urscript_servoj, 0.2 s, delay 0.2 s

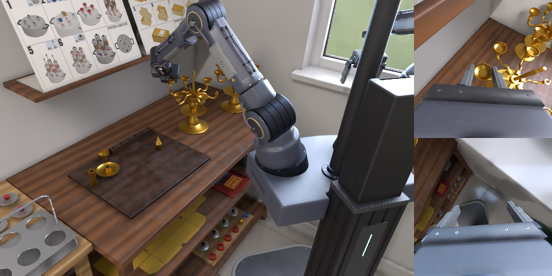R joints -9 -17 -5 130 -30 56 26, 307 -271 304, 26 -5 -97, -17 -99 0, 110. L joints 17 36 -18 82 58 36 83, 628 403 228, 69 -26 -67, -35 -94 1, 40. Torso joints 540. Base. Camera -704 604 799, 81 -23 -54, -25 -97 3
servoj([-0.1634, -0.2942, -0.0929, 2.2764, -0.5266, 0.9740, 0.4583]) # right
rq_move(0) # right
servoj([0.3039, 0.6266, -0.3083, 1.4347, 1.0102, 0.6329, 1.4464]) # left
rq_move(163) # left
set_torso([0.540])
set_base([0.000, 0.000, 0.0000])

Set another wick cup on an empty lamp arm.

servoj([-0.1633, -0.2931, -0.0928, 2.2759, -0.5267, 0.9739, 0.4586]) # right
servoj([0.3182, 0.6367, -0.2983, 1.4373, 1.0222, 0.6262, 1.4224]) # left
rq_move(254) # left
